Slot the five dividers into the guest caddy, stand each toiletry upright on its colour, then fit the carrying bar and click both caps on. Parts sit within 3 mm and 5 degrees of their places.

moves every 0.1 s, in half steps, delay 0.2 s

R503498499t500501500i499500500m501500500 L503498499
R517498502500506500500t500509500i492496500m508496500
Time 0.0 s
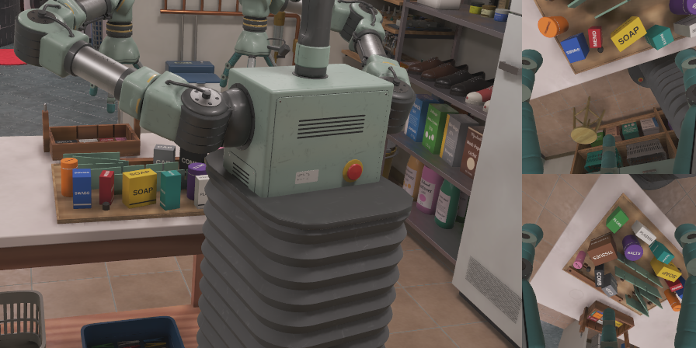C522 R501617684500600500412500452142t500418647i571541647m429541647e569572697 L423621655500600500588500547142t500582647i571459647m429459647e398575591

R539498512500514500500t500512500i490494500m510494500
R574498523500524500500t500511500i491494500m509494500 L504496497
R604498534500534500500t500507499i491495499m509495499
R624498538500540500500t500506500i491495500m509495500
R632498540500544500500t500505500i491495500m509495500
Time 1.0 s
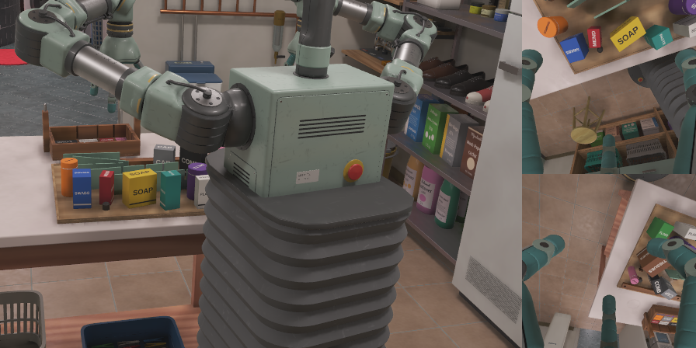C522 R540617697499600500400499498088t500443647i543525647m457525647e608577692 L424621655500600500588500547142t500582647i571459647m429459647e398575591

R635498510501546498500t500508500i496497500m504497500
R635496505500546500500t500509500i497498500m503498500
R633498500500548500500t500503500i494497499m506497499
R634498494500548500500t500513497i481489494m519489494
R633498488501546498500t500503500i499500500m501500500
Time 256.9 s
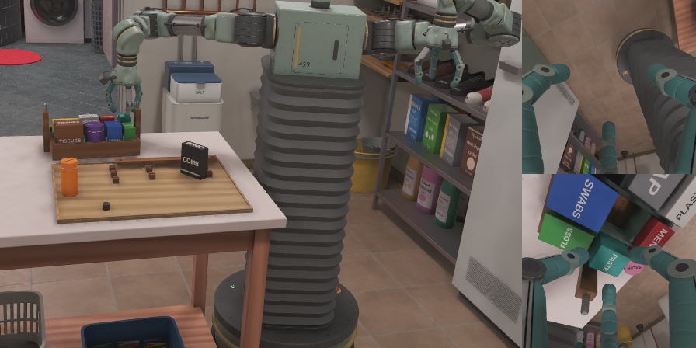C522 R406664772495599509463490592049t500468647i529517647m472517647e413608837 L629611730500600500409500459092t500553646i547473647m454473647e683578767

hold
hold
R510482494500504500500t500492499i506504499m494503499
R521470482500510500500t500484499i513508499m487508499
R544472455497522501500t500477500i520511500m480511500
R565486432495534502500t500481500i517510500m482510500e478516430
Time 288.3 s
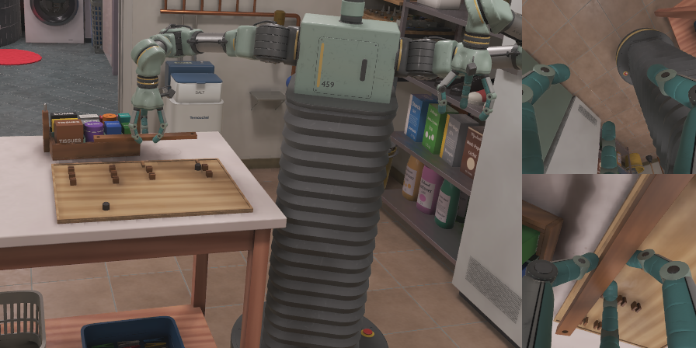C522 R424669735501600500533500405034t500479646i523515648m477515648e439613804 L630611657500600500403500477092t500553646i547473647m454473647e690578683

R402442545501496503500
R406442554e495462497
R411442566499496502500e500464504
R416444573e502464505
R422444579501496503500e503460504 Le498498499
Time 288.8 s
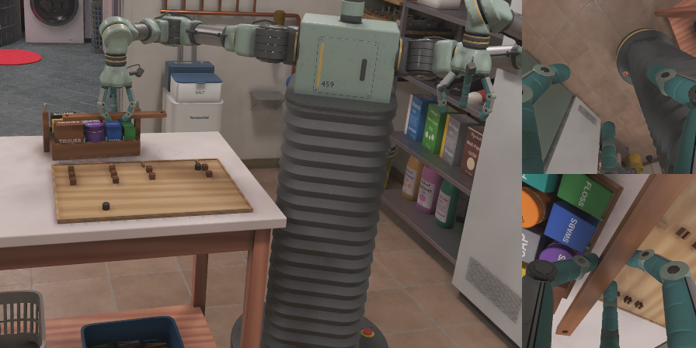C522 R401657744500600500535500406034t500479646i523515648m477515648e438604804 L630611657500600500403500478092t500553646i547473647m454473647e690578683

R430450574
R451478555502498501500
R472504533
R490514515
hold
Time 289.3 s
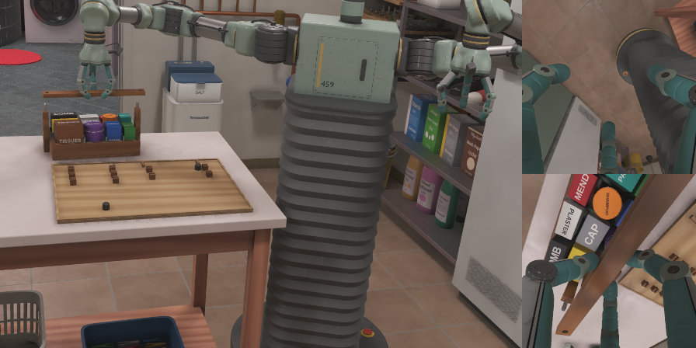C522 R385648759500600500537500407034t500479646i523515648m477515648e438598804 L629611658500600500403500478092t500553646i547473647m454473647e690578683

hold
hold
hold
hold
hold
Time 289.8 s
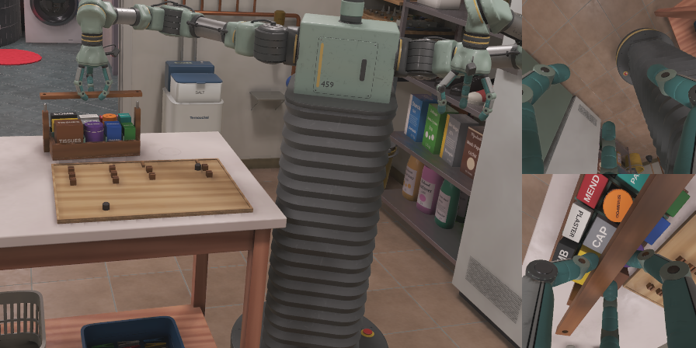C522 R384650760500600500537500407034t500479646i523515648m477515648e438598804 L630611657500600500403500478092t500553646i547473647m454473647e690578683

R504496502
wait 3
R503498504496500500500
R503500504494500499500
R503502504492500498500
R501502503493500496500
R501502503493500496500
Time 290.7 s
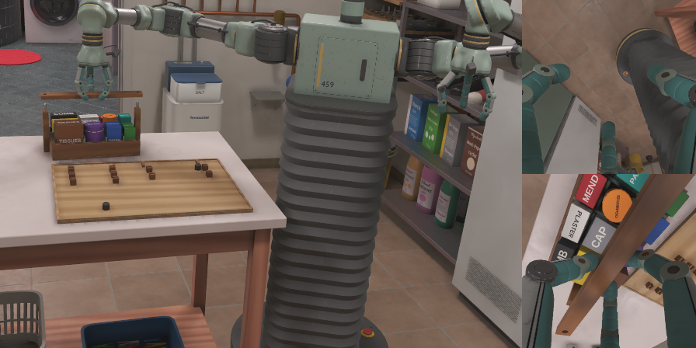C522 R384651760501600498537497407034t500479646i523515648m477515648e439599805 L629611657500600500403500477092t500553646i547473647m454473647e690578683

R501502503493500496500
R503502504492500498500
R503504504492500498500
R503508504
R502514501
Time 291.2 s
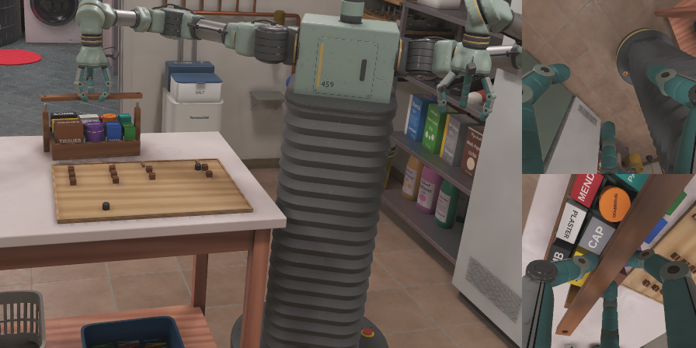C522 R384652760503600492537491408034t500479646i523515648m477515648e439601806 L629611657500600500403500478092t500553646i547473647m454473647e690578683

R502518501498500499500
R502520501
hold
R504504502
R504498502
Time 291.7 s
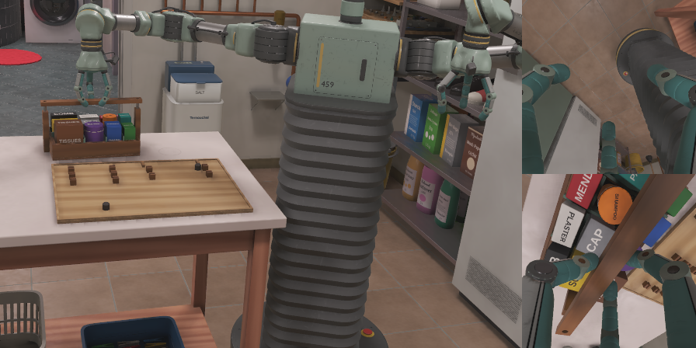C522 R384656760504599490537490408034t500479646i523515648m477515648e439603806 L629611657500600500403500477092t500553646i547473647m454473647e690578683

hold
hold
R501510503
R501520503
R502520501
hold
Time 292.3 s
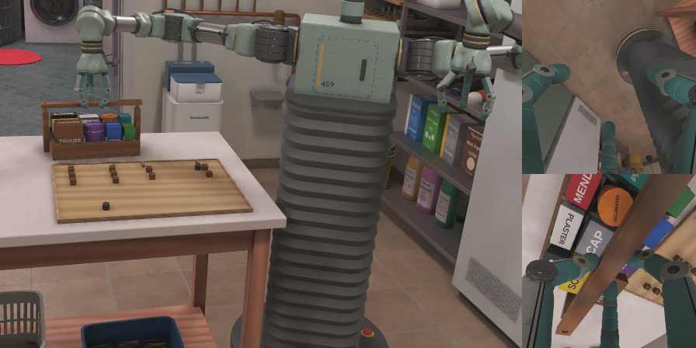C522 R384658760504599490537490408034t500479645i523515648m477515648e439605806 L630611657500600500403500477092t500553646i547473647m454473647e690578683

hold
hold
R503498504t500500501i498496499m503496499
Ri499499500m501499500
Rt500500499i501501500m499501500
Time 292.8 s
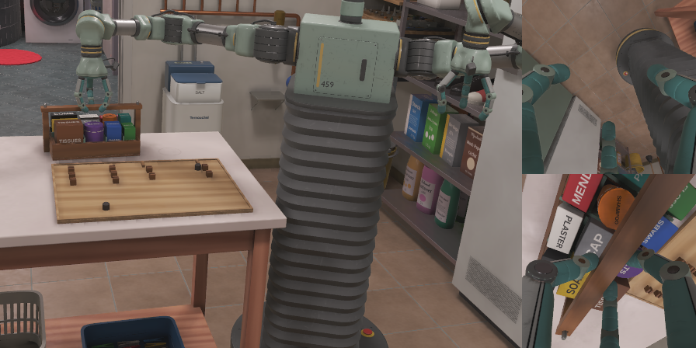C522 R384660760504599490537490408035t500478646i523515648m477515648e439605806 L629611657500600500403500478092t500553646i547473647m454473647e690578683

R501492503t500499499i502501500m498501500
R503474499t500497499i503502499m497502499e497496496
R505450491t500496500i504502500m496502500
R513438466502498501500t500493501i506502499m495501499
R522442437t500494501i503500499m497500499
R531472406502496501500i501499499m499499499
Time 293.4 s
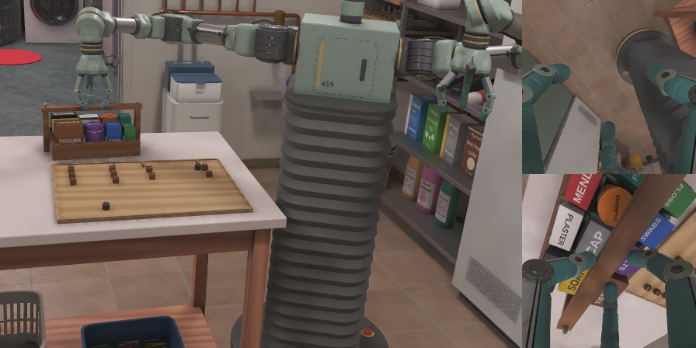C522 R384655759504599490537489408043t500474646i526518648m473518648e439603805 L629611657500600500403500478092t500553646i547473647m454473647e690578683

R535502390502496501500t500498500
R537526382502496501500i500499499e469520443
R538532380504498502500t500499500m501499499e468524436
R538534380504498502500e467520429
R538532380502496501500e466510419
